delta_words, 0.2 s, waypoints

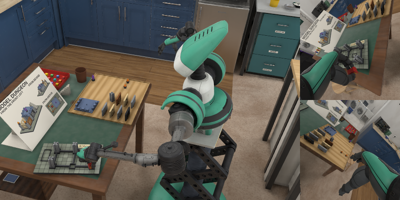R 155 940 1631, -1 100 0, -97 -1 23, 96, tips 15 -12 123, 21 106 124, 4 106 125, -13 107 122, -28 104 102. L -232 1124 909, 0 100 0, 52 0 -85, 15, tips 15 -31 124, 24 -61 126, 6 -62 125, -10 -43 56, -22 -42 51. Base. Camera 1255, 2 62 78, 100 -4 0

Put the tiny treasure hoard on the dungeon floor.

R right 0t500500500i500500500r500500500 L left 19 down 4 away 34 cw 9 close 15t501486496i499507498m500506498r500500500l500500500 B500500500
